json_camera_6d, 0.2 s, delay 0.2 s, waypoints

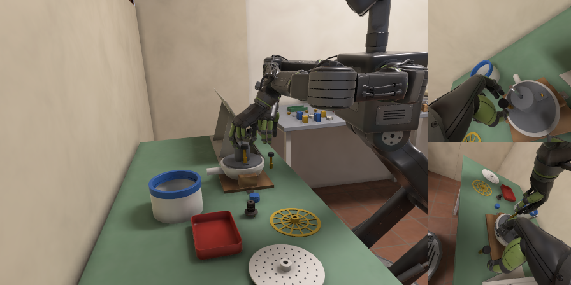R 214 -19 1085, 7 95 31, -48 30 -83, 68, tips 15 5 124, 24 89 126, 6 89 126, -10 40 66, -22 39 59. L 101 3 960, 6 93 37, 97 -14 21, 33, tips 15 -23 124, 24 -71 125, 6 -71 125, -10 -40 66, -21 -39 59. Base. Camera 457, -7 -95 -31
{"right": {"position": [0.214, -0.019, 1.085], "rotation": [0.876, 0.089, -0.474, -0.477, 0.301, -0.826], "gripper": 0.068, "thumb": [0.015, 0.005, 0.124], "index": [0.024, 0.089, 0.126], "middle": [0.006, 0.089, 0.126], "ring": [-0.010, 0.040, 0.066], "little": [-0.022, 0.039, 0.059]}, "left": {"position": [0.101, 0.003, 0.960], "rotation": [-0.243, -0.348, 0.905, 0.968, -0.141, 0.205], "gripper": 0.033, "thumb": [0.015, -0.023, 0.124], "index": [0.024, -0.071, 0.125], "middle": [0.006, -0.071, 0.125], "ring": [-0.010, -0.040, 0.066], "little": [-0.021, -0.039, 0.059]}, "base": [0.000, 0.000, 0.000]}

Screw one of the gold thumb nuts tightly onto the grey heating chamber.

{"right": {"position": [0.214, -0.019, 1.083], "rotation": [0.877, 0.092, -0.472, -0.477, 0.298, -0.827], "gripper": 0.068, "thumb": [0.015, 0.005, 0.124], "index": [0.024, 0.088, 0.126], "middle": [0.006, 0.088, 0.126], "ring": [-0.010, 0.041, 0.066], "little": [-0.021, 0.039, 0.058]}, "left": {"position": [0.102, 0.004, 0.960], "rotation": [-0.423, -0.350, 0.836, 0.904, -0.218, 0.367], "gripper": 0.033, "thumb": [0.015, -0.022, 0.124], "index": [0.024, -0.071, 0.125], "middle": [0.006, -0.071, 0.125], "ring": [-0.010, -0.040, 0.066], "little": [-0.021, -0.039, 0.059]}, "base": [0.001, 0.000, 0.000]}
